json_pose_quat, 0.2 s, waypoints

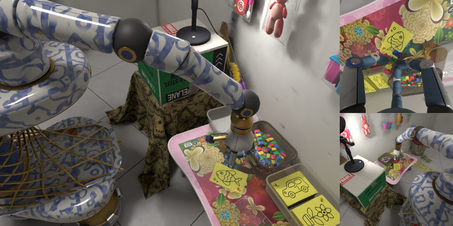R 604 -311 384, 5 -3 -100, 73 69 2, 14, tips 0 -26 134, 7 6 133, -7 6 133. Camera 257 -671 1089, 22 65 -72, 94 -35 -3
{"arm": {"position": [0.604, -0.311, 0.384], "rotation": [0.031, 0.397, 0.917, -0.005], "gripper": 0.014, "thumb": [0.000, -0.026, 0.134], "index": [0.007, 0.006, 0.133], "middle": [-0.007, 0.006, 0.133]}}

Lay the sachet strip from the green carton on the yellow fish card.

{"arm": {"position": [0.604, -0.311, 0.369], "gripper": 0.001, "thumb": [0.000, -0.019, 0.131], "index": [0.002, 0.001, 0.129], "middle": [-0.003, 0.001, 0.129]}}
